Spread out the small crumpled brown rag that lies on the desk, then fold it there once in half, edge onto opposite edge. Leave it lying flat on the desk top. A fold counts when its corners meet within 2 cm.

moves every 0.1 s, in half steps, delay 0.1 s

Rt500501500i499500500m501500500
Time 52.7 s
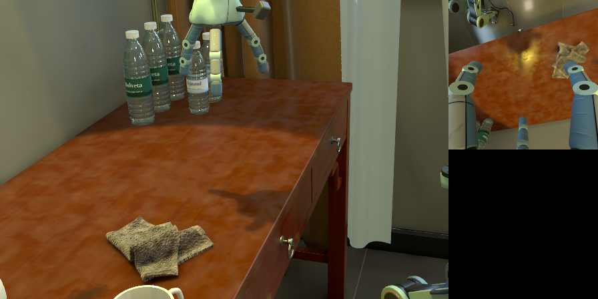C523 R494575503500600499410500457142t500418647i571541647m429541647e577506526

R493510495t500512500i490494500m510494500
R480524489499500503500
R467538480499500505500t500510499i491495499m509495499
R459546473497500506500t500507499i491495499m509495499
R456552468498500508500t500506500i490495500m510495500
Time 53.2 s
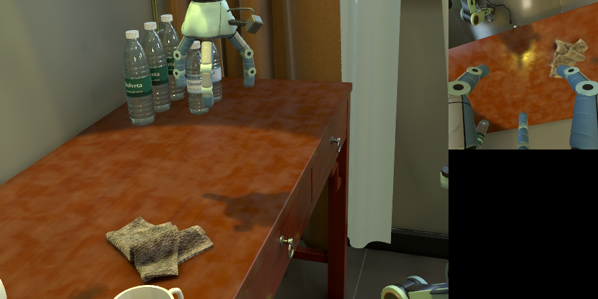C523 R489581500498600498410497457121t500431647i559534647m441534647e574509525

R456552468498500508500t500505500i490494500m510494500
R456552465498500508500t500506500i489494500m511494500
R456550465498500508500t500507500i490494500m510494500
R457550463498500508500t500508500i490494500m510494500
R461548461498500508500t500509500i490494500m510494500
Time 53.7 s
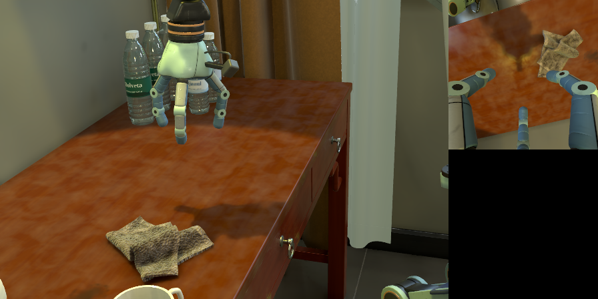C523 R476595491491600497410491457090t500442646i543525647m457525647e565519519

R462548459498500508500t500509500i490494500m510494500
R461550458498500508500t500509500i490494500m510494500
R461550458497500506500t500511500i490494500m510494500
R463550457498500508500t500512500i489494500m511494500
R466550455498500508500t500512500i489494500m511494500
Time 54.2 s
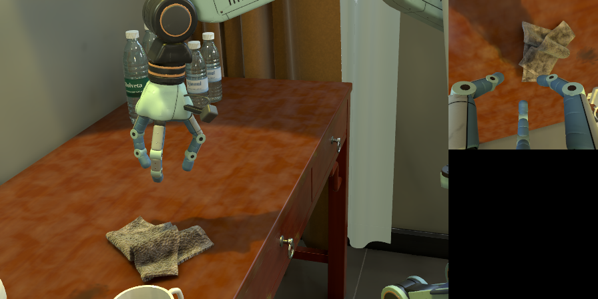C523 R466609479485599495411484458057t500457647i528517647m471517647e557531511

R471550454498500508500t500512500i494496500m506496500
R476546459497500506500t500512500i495497500m505497500
R484536468497500506500t500512500i497498500m503498500
R491524480t500503499i494496498m506496498
R498510492t500508496i485492493m515492493
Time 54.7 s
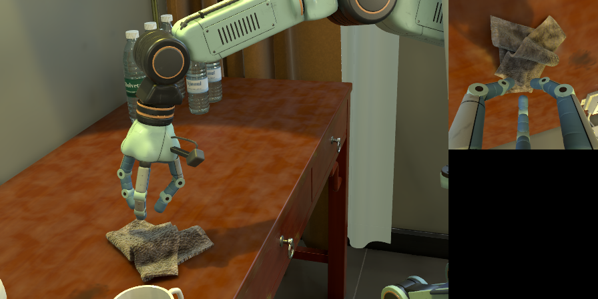C523 R459620469479598493412478458029t500476647i519511647m481511647e552544504

Rt500503499i496498498m504498498
R500498500t500509498i493496497m507496497
Rt500499503i508504504m492504504
R500512500t500498502
R499530503
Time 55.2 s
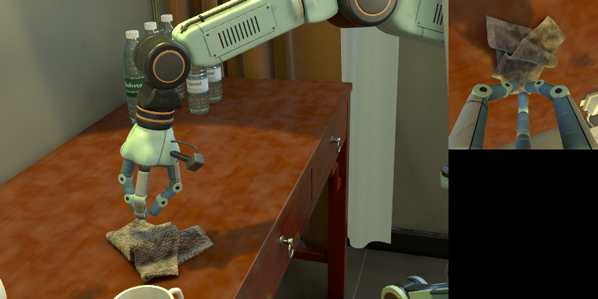C523 R459621468479597493412478458017t500481646i513507645m487507645e552545504

R499542505i503502501
R499544505500498500500
R500538504
R499526503
R500514500
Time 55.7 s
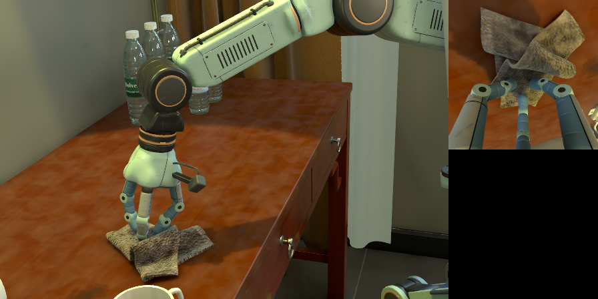C523 R459631469479597492412478457025t500479646i518510647m482510647e551548504

hold
Rt500498501
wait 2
R505504513502500499500t500497502
R516504535502500496500
R527502558502500492500t500495502
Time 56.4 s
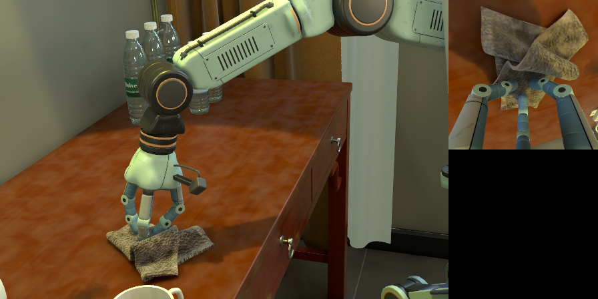C523 R459632470479598493412478457024t500482646i518510647m482510647e551548505

R535504575503500489500
R539504582503500489500t500494502
R540504581505500488500
R540506583505500488500t500494502
R540506583505500488500
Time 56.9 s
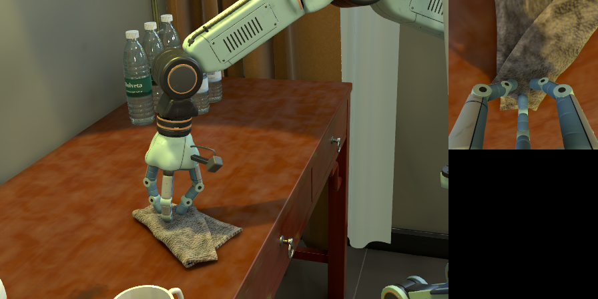C523 R468632489487599496411487457025t500480646i518510647m482510647e553537516

R540506583505500488500
R540506583505500488500m499501500
R536506574505500488500t500495502i501501500
R530506559503500489500
R520506537t500495502
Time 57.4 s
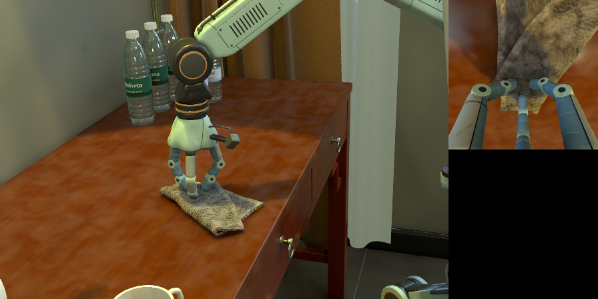C523 R478632510497600499410497457025t500479646i517510646m483510646e556530527

R508506518i502501501
Rm498501501
hold
R500506500502500499500
R500496500m497501501
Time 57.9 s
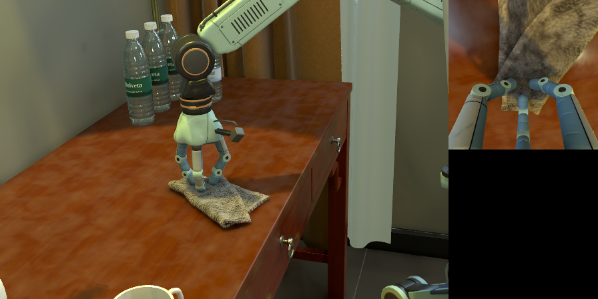C523 R481632515500600500410499457025t500479647i518510646m483510646e557529529

R500484500t500498501m498501501
R513470495498502501500t500506500i497499501m503498501
R532460484498504504500t500508499i496498500m504498500
R558466468498506508500t500508499i495497500m505497500
R579482453497508511500t500503499i497499499m503499499
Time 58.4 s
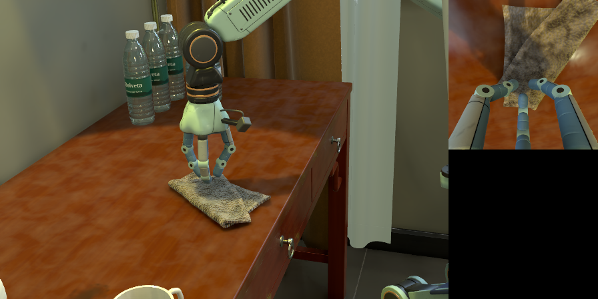C523 R486626513497600499409497459020t500483647i516509647m484509647e561524529

R582490454496508509500t500510495i488493493m513493493
R568492462495506507500t500502499i498499499m502499499
R541496476t500506498i493496497m507496497
R516500491t500508496i490494494m510494494
R502500499499502498500t500510495i488493493m512493493
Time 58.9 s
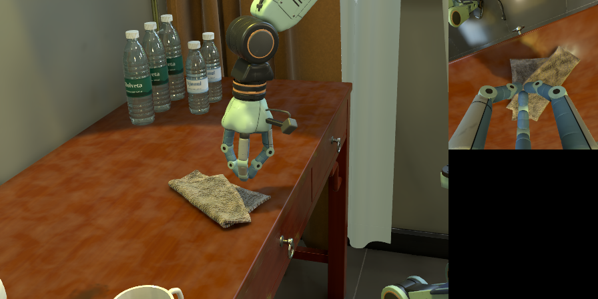C523 R502623504490599497407490464002t500491644i508504643m493504643e574509528

Rt500494503i506503504m494503504
Ri506504504
R501510497
R502526496
R502536496500502500500m499501500
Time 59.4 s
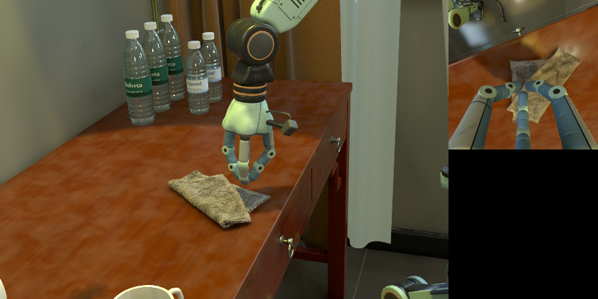C523 R503625503491600496407490465011t500487647i511507646m488506647e574509528

R504538495
R504532495500502500500
R502524499
R500514500
Rt500498500i501501500m499501500
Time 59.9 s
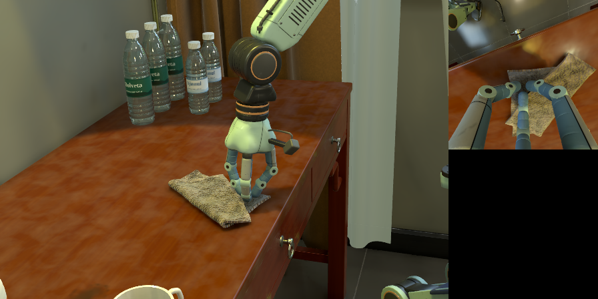C523 R503633503491600497406490466011t500487646i512507646m488507646e570513527

R496506498t500493501i505502500m495503500
R492504498t500494501i503501500m497501500
R491504496t500487501i510505500m490505500
R491504496t500490502i507504501m493504501
R489504497t500483501i513508500m487508500
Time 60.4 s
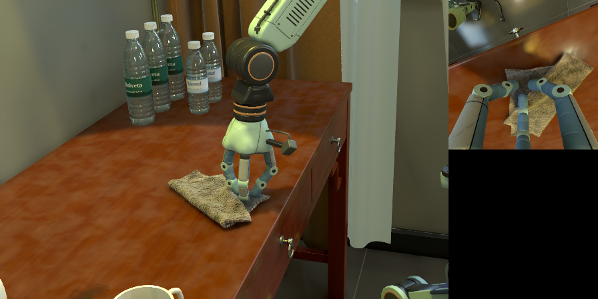C523 R502633502491600497406490466024t500481645i517510646m483510646e569513527

R489504497t500487502i509505501m491505501
R491504496t500481501i511507500m489507500
R491504496501500497500t500484501i503502500m496502500
R491506496t500480500i504503500m495503500
R491506496501500497500t500484500i503502500
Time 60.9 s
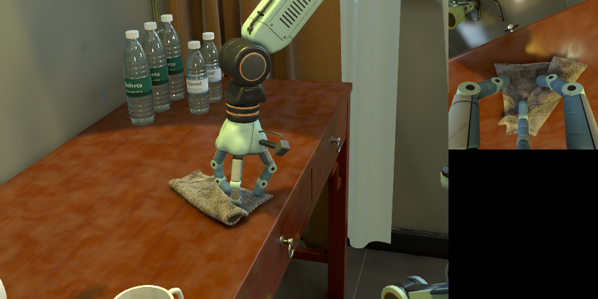C523 R499633501492600497406492466053t500464645i529517646m471517646e568515526

R492504498t500482500i506504500m494504500
R492504498502500499500t500487501i507504500m493504500
R491504496t500486501i510506500m490506500
R491504496499500498500i510506500m490506500
R491504496499500498500t500489500i511507500m488507500
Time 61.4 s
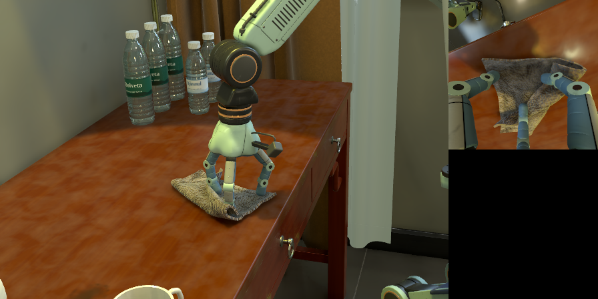C523 R496633500494600498406494466079t500446645i538522646m462522646e566517524

R492504498t500491500i509505500m489507500
R492504498500500500500t500490500i507504500m488507499
R491504496i507504500m489506499
R491504496500500500500t500491500i509505500m489506499
R491504496t500494500i508504499
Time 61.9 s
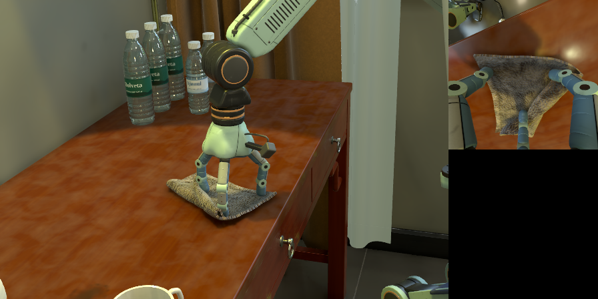C523 R494633499496600498406495466107t500436646i550529647m446531646e564520524

R489504497500500500500t500492500i510505499m492505499
R489504497t500495500i507504499m499500500
R491504496t500493500i510506499m497502500
R492502498t500497500i506504499m499501500
R489502497500500500500t500494499i504503500m494504500
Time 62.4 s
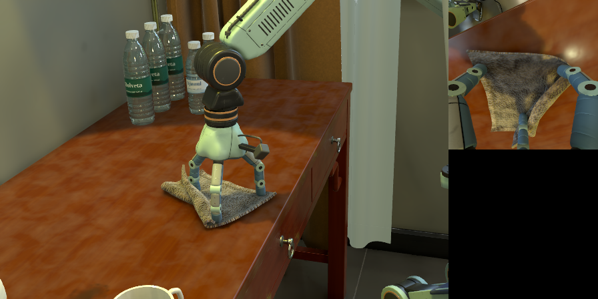C523 R491633498497600499406496466129t500425646i563536646m439535646e562522522

R489504497t500497500i498499501m498501501
R489502497t500494500i502501501m495502501
R489500497t500497501i500500501m499500501
R491502496t500494500i507504501m493505500
R491502496t500497500i507504500m493505499
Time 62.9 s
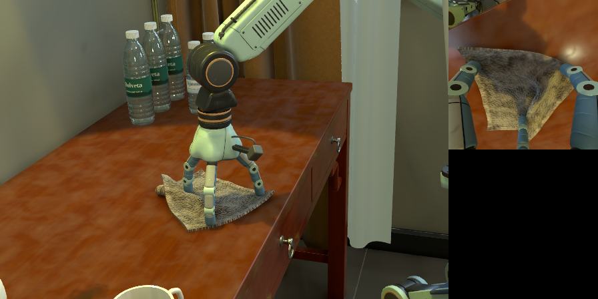C523 R489633497497600499406497466141t500416645i565537647m434538647e560524522

R491498496t500501501i507504499m494504499
R492492498t500504501m500500501
R486490496t500505502i500501500m502499501
R473492490i498499501m503498501
R461494486
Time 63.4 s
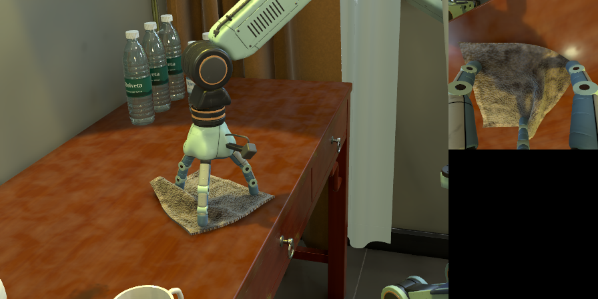C523 R485631496497600499406497466142t500418646i573542646m429541647e560525521

R456494484i498499500
R456488484
R459482485t500501500
R469482495500494500500t500512500i490494500m509495500
R482490508500484500500
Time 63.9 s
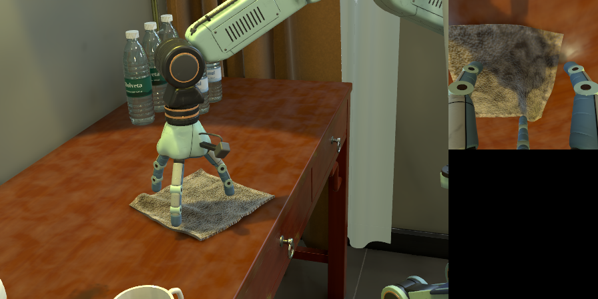C523 R474628492497600499406497465142t500420647i570540647m431540647e554534517

R486494520502474499500t500510499i490494499m509495499
R486494524502468499500t500506499i491495499m508495499
R486496527500462500500t500505500i490494500m509495500
R487496529500462500500t500505500i489494500m510494500
R487496529501462497500t500506500i489493500m510494500
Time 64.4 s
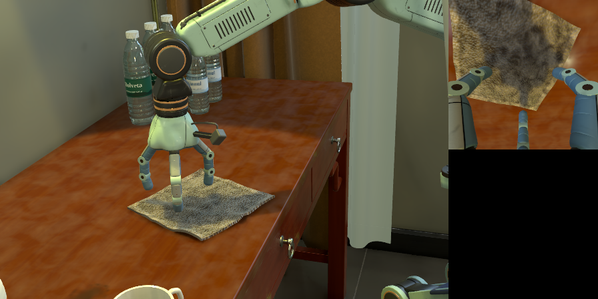C523 R470626498498600498420497440109t500435647i552530646m446531647e552538518

R487496529501462497500t500508500i489494500m510494500
R487496529500464500500t500508500i489494500m510494500
R487494529500464500500t500509500i489494500m510494500
R486494527502462499500t500509500i491494500m510494500
R486496527502462499500t500509500i496497500m505497500
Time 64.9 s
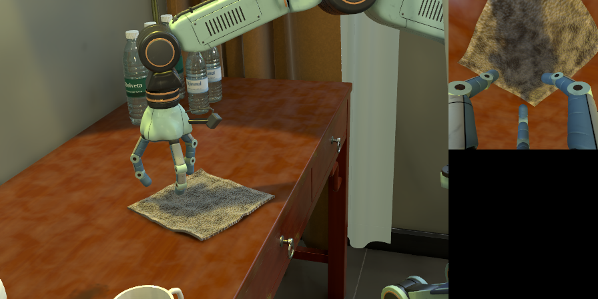C523 R466625506500600498446498416076t500447647i536521646m462522647e550542521

R488496528502462499500t500511500i497498500m505497500
R487496529502462499500t500512500m504498500
R488496523499468498500t500502500i494497499m506497499
R490498518499474498500t500509498i485492496m515491495
R494498513500484500500t500504499i496498499m505497499
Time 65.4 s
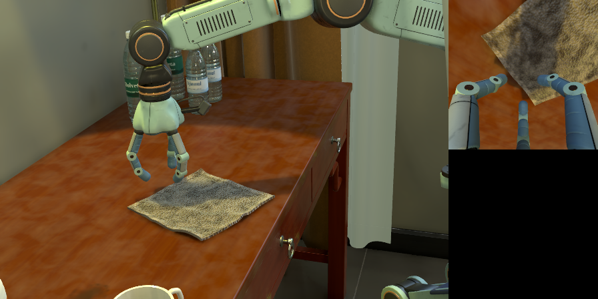C523 R463624513501600499477499403056t500460647i529517646m470517646e548549523

Rt500512498i492495497m509495497
Rt500499501i508505502m492505502
hold
hold
R501516502
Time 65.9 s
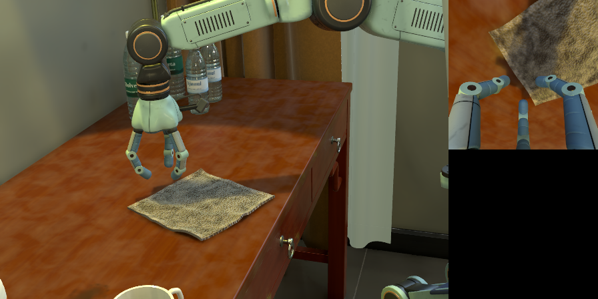C523 R462624514501600499481499402052t500465646i529517646m471517646e547550524

R505532504500502500500
R506538506500504500500
R503536505500504500500
R502528503
R501520502
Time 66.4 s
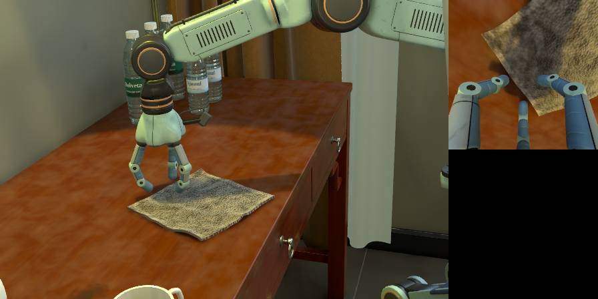C523 R463632515501600499479499402056t500464646i531518646m469518646e547551525

hold
R500504500t500504500i497498500m503498500
R502504496t500503499m504498499
R504504495t500506498i492495498m508495498
R506504494t500509498i489493497m511494497
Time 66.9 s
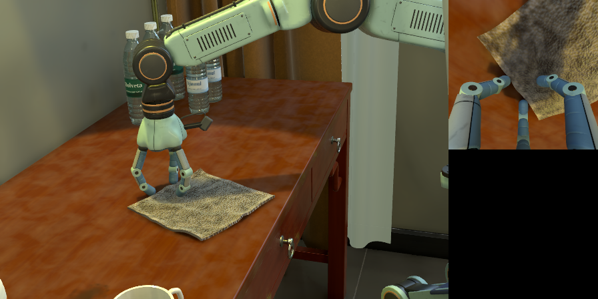C523 R464633514501600499479499402050t500467646i529517646m472516646e547551525

R506502494
R506502494t500506499i493495498m507496498
R506500494t500505499i494496499m505497499
R508500493t500504499m504497499
R508500493t500504500i496498500m504498500
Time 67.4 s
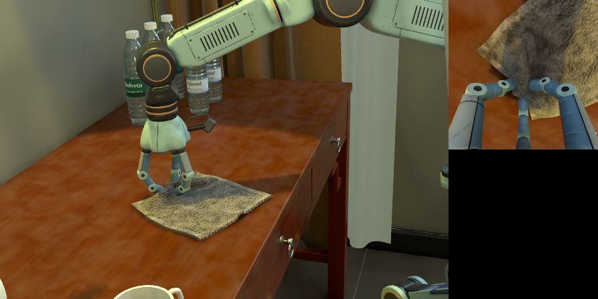C523 R465634513501600499479499402025t500478644i517509643m483510643e548549525

R506500494t500504500i497498500m503498500
R505500493i497498500m503498500
R506500494t500504499i497498499m504498499
Ri497498499m504498499
R502498499t500503500i497499500
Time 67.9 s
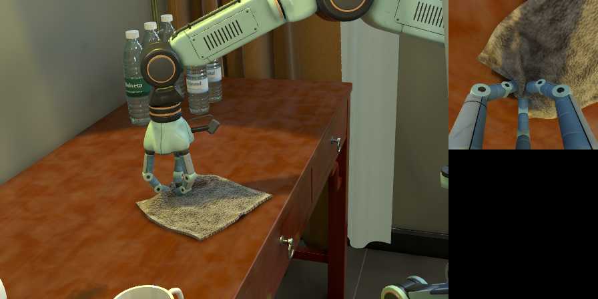C523 R467634511501600499479499402013t500483643i512506642m488507642e549546524

Rt500503500
R500500500i497499500m502499500
Rt500503499m503498499
Ri497498499m504498499
Rt500503500m504498499
Ri496498499
R500498500t500503499
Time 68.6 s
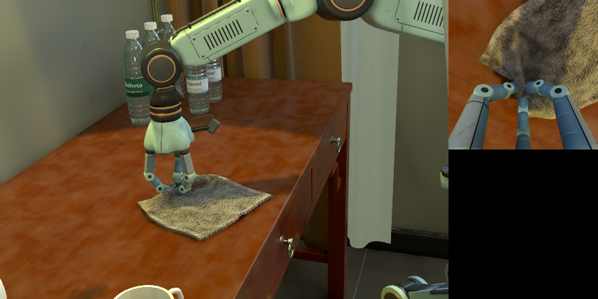C523 R467634511501600499479499402009t500486644i510505643m490506643e549546524

R504482495t500504499i495498498m505497498
R508466490
R517462485
R523466480t500504499i495497498m506497498
R529472471t500505498
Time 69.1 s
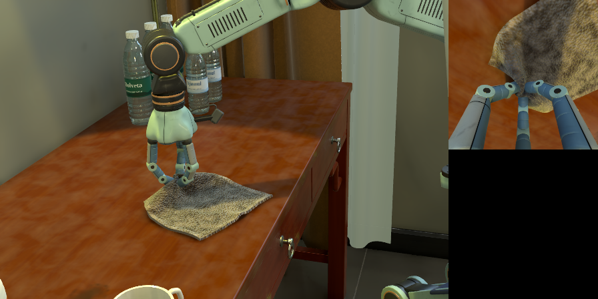C523 R470627509501600499479499402008t500487645i510505643m490506644e551541524

R535478465i494497497
R540486465i493497497m507496497
R541494462
R539502463t500506498
R537510464
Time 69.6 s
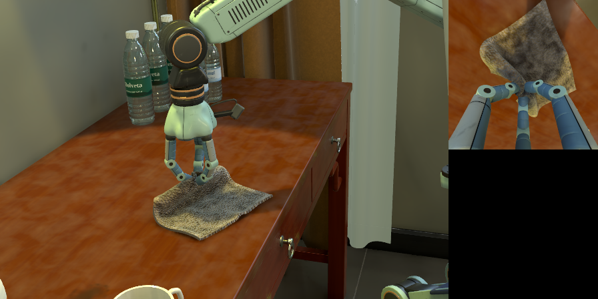C523 R480623500501600499479499402007t500487645i510505644m490505644e557529521

R533518469
R527524475t500506497i493496496
R518530483500500500500
R510530489
R506520494
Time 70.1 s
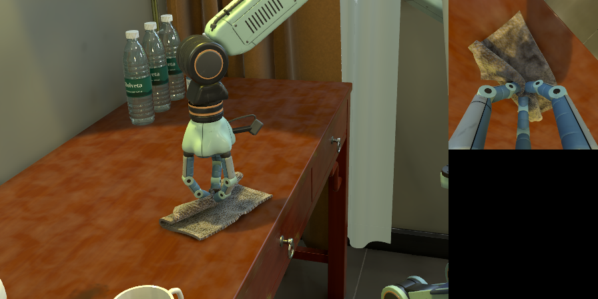C523 R487629493501600499479499402007t500488645i510505644m490506645e560526519

hold
hold
hold
R500504500497500495500t500505498i494497497m506496497
R500506500492500491500t500499499i500500499m500500499
R500508500488500488500t500490501i509505502m491505502
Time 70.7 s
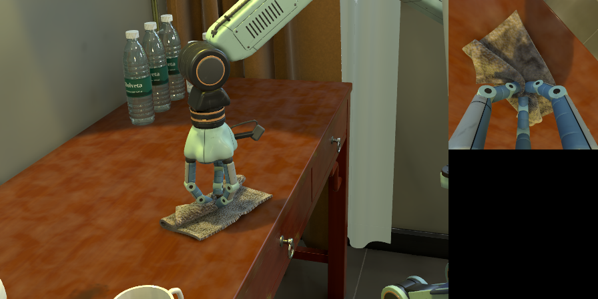C523 R488631492502600498479499402007t500488645i510505644m490506645e559527518

R502506499487500486500t500492501i508505502
R502504496t500484501i514509502m484509502
R504502495496500498500t500489501i507504501m488507501
R505502497t500482501i510506501m482511501
R503502498i505503500
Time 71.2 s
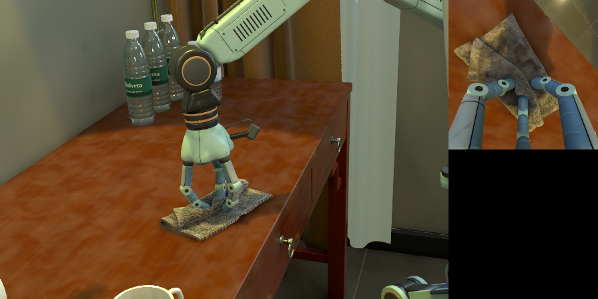C523 R489632491510599491478493403034t500474646i522513647m479511645e556530520

R502502496t500482500i509505500m482511500
R504502495t500485500m484510500
R505502497t500483499i509505500m483511499
R505502497t500484499i509505500m485510499
R502502496t500487499i508505500m487509499
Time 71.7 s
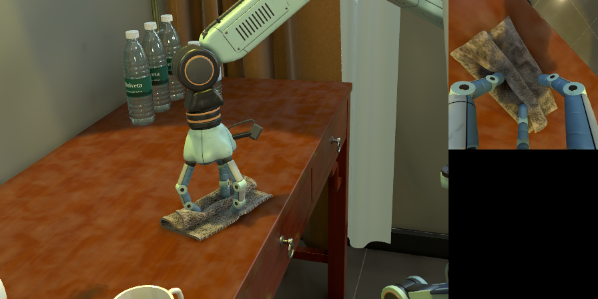C523 R490632491510599490478493403071t500454646i533519647m460523645e557530520

R502502496t500487499i509505500m487509499
R504502495t500492500
R504500495t500491500i508505500m489506499
R504500495t500495501m492505500
R504500495t500493501i508505500m491505500
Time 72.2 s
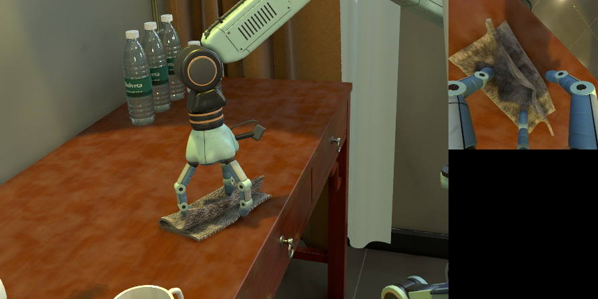C523 R491632490510599490478493403102t500437645i545526647m445532644e557529519

Rm495504501
R502498496t500494500i507504500m494504500
R503484498t500496500m497503500
R502470499500502500500t500509501i495497500m505497501
R501476497500510500500t500517501i491495500m513492502
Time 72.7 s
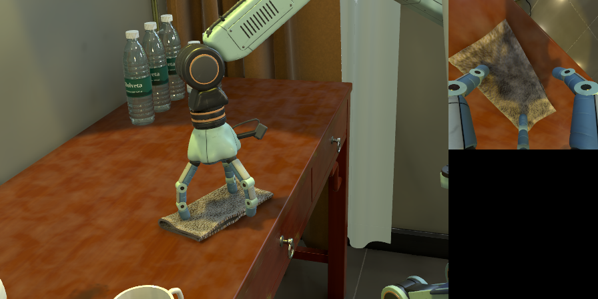C523 R492630489510599490478493403122t500429646i554532647m437537645e558527519

R500486496500520500500i491495499m513492501
R500492496500528500500i491494500m512493501
R500490496500532500500i490494500m511494500
R500490496500536500500t500502500i490494500m510494500
R499490494500536500500t500505500i490494500m510494500
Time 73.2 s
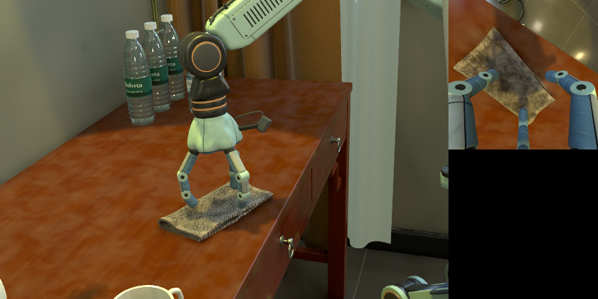C523 R492625488508599489460493409088t500446647i542524647m453527647e560524519

R500492496500528500500t500508500i495497500m510494500
R501494497500520500500t500510500i496498500m509495500
R501498497500512500500t500512500m504497500
R499500498t500501500i498499500
Rt500508498i487493496m513493496
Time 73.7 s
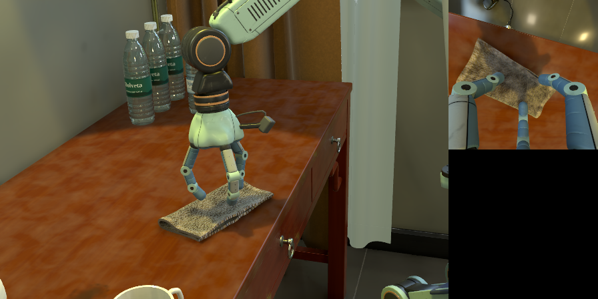C523 R492624487505599487439493421063t500457647i532519647m467519647e562523520

Rt500505500i499500500m502499500
Rt500509499i492496498m508496498
R498510501t500501501i506503502m496503502
R494524501i505502501
R490532503
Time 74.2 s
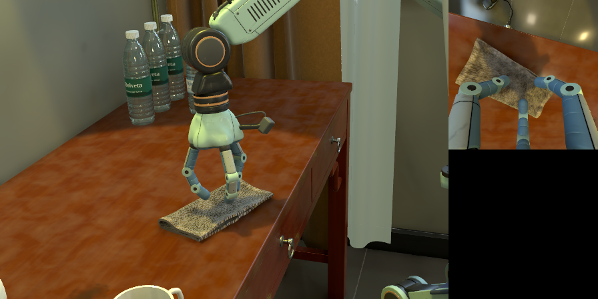C523 R491624487505599487439493421047t500466646i526515646m473515645e561523520

R490532503m498501500
R497528502
R497520499
R489510485
R476506470
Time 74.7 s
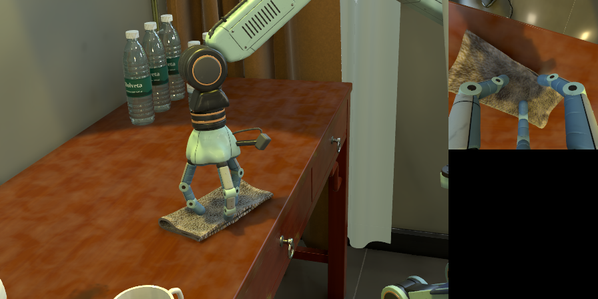C523 R490632487505599487439493421055t500464647i531518647m470518646e558527519

R462506455m498501501
R454506446
R453506439
R450504439m498502501
R458504448t500501499
